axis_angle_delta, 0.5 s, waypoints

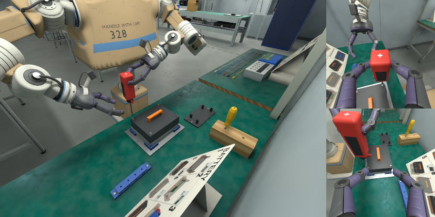R 332 -251 252, 11 76 -64, 99 -14 0, 57, tips 0 -36 146, 0 37 147. L 279 -155 305, -17 -87 -46, -98 19 -1, 35, tips 0 26 146, 0 -25 146. Base. Camera 738 -422 578, -55 55 -63, 70 71 2

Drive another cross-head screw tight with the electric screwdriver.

right position: 0.0 0.0 0.0; index: 0.0 0.0 0.0
left position: 0.0 0.1 -0.3; rotation: -0.30 -0.23 0.93 0.3; gripper: 2.0; thumb: 0.0 -3.1 -1.4; index: 0.0 4.2 -2.0
base: 0.0 0.0 0.0
